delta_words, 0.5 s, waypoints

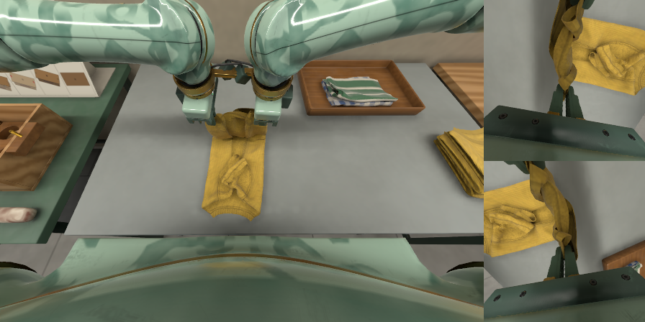R 55 320 283, 3 98 22, 10 -22 97, 4. L -78 321 287, 2 98 21, -9 21 -97, 7. Base. Head 0 63. Camera 1270, 0 89 45, 100 0 0

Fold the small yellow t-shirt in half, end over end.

R right 0 tipaway 0 close 2 L right 0 open 1 B434506500
